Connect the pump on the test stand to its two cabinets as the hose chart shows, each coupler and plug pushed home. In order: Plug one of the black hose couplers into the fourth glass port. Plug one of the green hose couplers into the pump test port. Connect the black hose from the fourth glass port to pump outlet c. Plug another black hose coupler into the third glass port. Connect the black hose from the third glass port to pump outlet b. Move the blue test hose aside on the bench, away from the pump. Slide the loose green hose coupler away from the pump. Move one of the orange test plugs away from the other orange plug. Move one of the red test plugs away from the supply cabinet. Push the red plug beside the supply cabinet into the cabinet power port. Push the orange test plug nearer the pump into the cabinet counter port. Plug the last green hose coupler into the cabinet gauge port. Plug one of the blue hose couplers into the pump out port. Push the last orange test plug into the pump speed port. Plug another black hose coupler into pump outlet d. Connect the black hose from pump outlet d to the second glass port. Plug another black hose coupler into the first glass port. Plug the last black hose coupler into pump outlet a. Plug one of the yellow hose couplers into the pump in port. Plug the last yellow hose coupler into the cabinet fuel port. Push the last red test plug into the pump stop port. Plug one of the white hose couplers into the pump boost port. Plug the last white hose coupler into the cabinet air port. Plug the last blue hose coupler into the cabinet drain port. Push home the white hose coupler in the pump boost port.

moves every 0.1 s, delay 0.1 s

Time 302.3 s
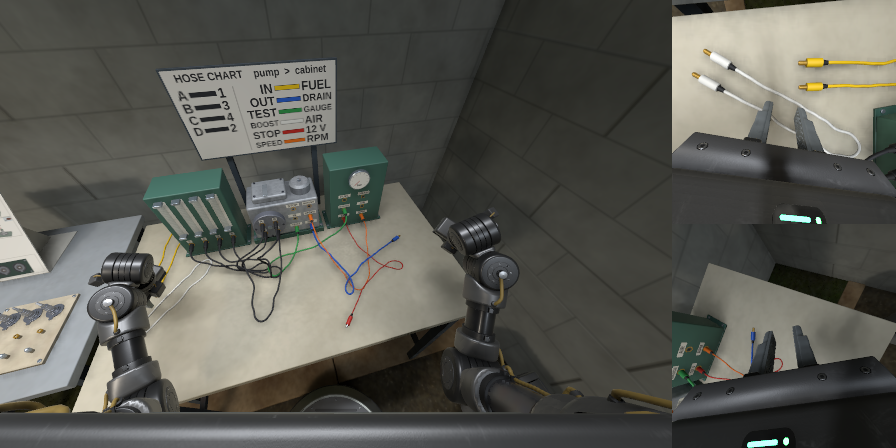C548 R587636356524579556576521439025e572642269 L362667324466594506508497600031e408642255 E500548

L488501497499480498500
L490502497499480498500
L490501497499480498500
L491501497499480498500
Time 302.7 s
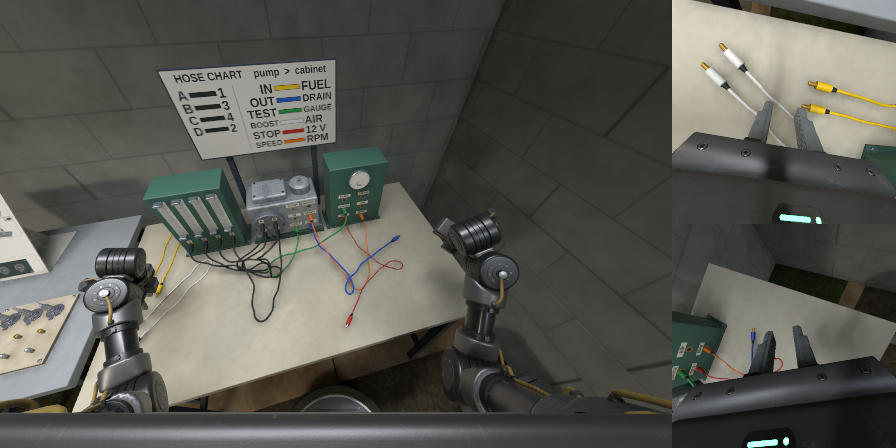C548 R587636357524579556576521439025e571642269 L357668323469595496480498598031e402640258 E500548

L490501497499480499500
L491501497499480499500
L490500498499480498500
L491501499500480498500
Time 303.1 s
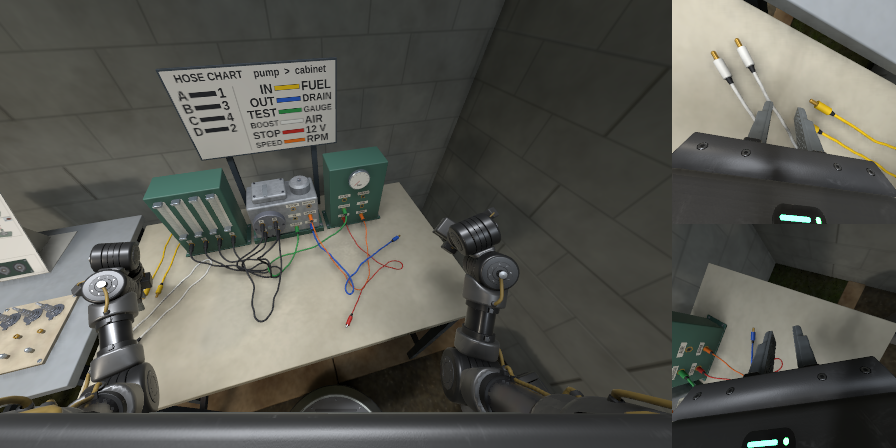C548 R587636357524579556576521439025e571642269 L353668322473595486453500588031e398637261 E500548

L491501502500480499500
L491500505499480500500
L491499510499480501500
L492499514498480502500
